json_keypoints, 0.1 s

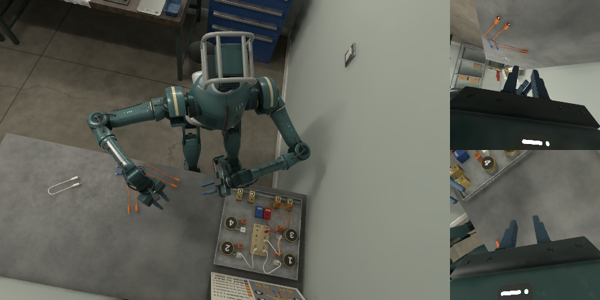R 438 -332 985, 38 38 -84, 71 -70 0, 33. L 404 -140 964, -6 -82 -57, 100 -7 0, 27. Base. Camera 739 -274 2203, -38 20 -91, 22 97 12
{"right": {"points": [392.5, -377.7, 1085.7, 419.5, -313.0, 984.8, 457.0, -350.2, 984.8]}, "left": {"points": [411.0, -41.8, 1033.2, 427.4, -141.5, 964.3, 380.8, -138.3, 964.4]}, "base": [0.0, 0.0, 0.000]}

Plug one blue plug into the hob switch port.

{"right": {"points": [392.5, -377.5, 1085.8, 419.5, -312.8, 984.8, 457.0, -350.0, 984.8]}, "left": {"points": [411.1, -41.8, 1033.4, 427.5, -141.5, 964.5, 380.9, -138.3, 964.5]}, "base": [-1.1, -1.2, 0.000]}
